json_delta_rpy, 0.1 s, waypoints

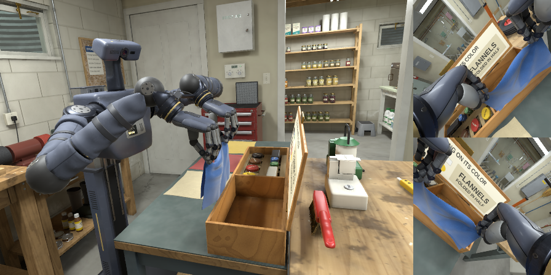R 592 -283 219, 17 2 -99, 94 29 17, 0, tips 14 40 122, 21 46 124, 5 47 125, -12 47 122, -28 49 109. L 574 -103 219, 18 2 -98, -97 19 -17, 0, tips 16 -32 124, 21 -46 124, 4 -42 123, -13 -47 121, -28 -49 109. Base. Camera 854 -855 432, -41 88 -25, 91 41 -7

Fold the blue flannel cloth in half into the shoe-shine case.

{"right": {"position": {"x": 32.2, "y": 5.4, "z": -1.8}, "rotation": {"roll": -0.2, "pitch": 1.9, "yaw": -0.2}, "thumb": {"thumb_x": 4.8, "thumb_y": 27.8, "thumb_z": -14.7}, "index": {"index_x": -2.7, "index_y": -16.9, "index_z": -8.3}, "middle": {"middle_x": 0.4, "middle_y": -7.8, "middle_z": -5.1}, "ring": {"ring_x": 0.0, "ring_y": -0.2, "ring_z": -0.1}, "little": {"little_x": 0.1, "little_y": 0.0, "little_z": 0.0}}, "left": {"position": {"x": 26.8, "y": 3.8, "z": -1.7}, "rotation": {"roll": -0.6, "pitch": 2.7, "yaw": -0.5}, "thumb": {"thumb_x": 3.1, "thumb_y": -31.2, "thumb_z": -13.3}, "index": {"index_x": -2.0, "index_y": 16.0, "index_z": -8.2}, "middle": {"middle_x": 0.7, "middle_y": 4.5, "middle_z": -2.7}, "ring": {"ring_x": 0.0, "ring_y": -0.2, "ring_z": -0.3}, "little": {"little_x": 0.2, "little_y": -0.5, "little_z": 0.0}}, "base": {"forward": 0.2, "left": 0.0, "turn_left": 0.0}}
